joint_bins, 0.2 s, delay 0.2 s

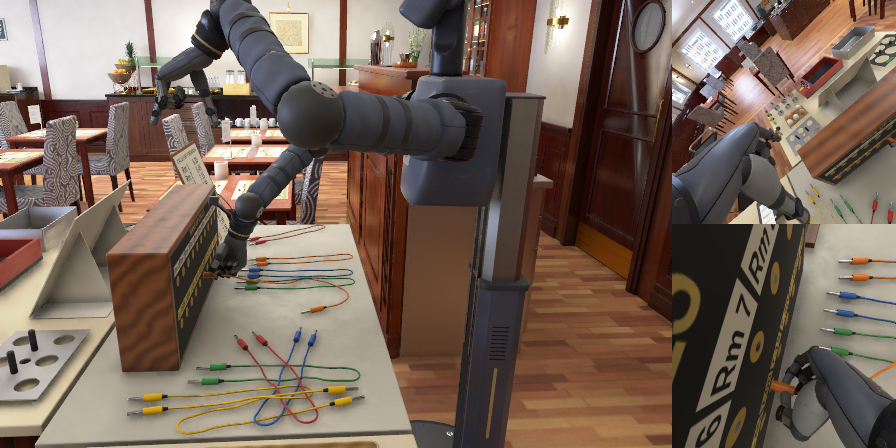R joints 71 19 -105 75 -126 55 0, 623 -40 77, 46 60 -65, 3 -74 -67, 1, tips 14 35 105, 18 57 109, 6 45 63, -10 43 55, -22 42 50. L joints 99 47 -65 100 72 -97 48, 566 222 523, 0 0 -100, -100 0 0, 72, tips 15 12 123, 16 -105 124, 6 -43 74, -10 -40 66, -22 -39 60. Torso joints 791. Camera 229 1176 635, 5 -95 -31, -100 -5 1

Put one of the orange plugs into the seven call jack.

128 129 128 127 130 126 125 0 128 128 128 128 128 128 128 128 128 128 128 128 128 128 128 128 127 128 127 128 128 128 190 128 128 128 128 128 128 128 128 128 128 128 128 128 128 128 128
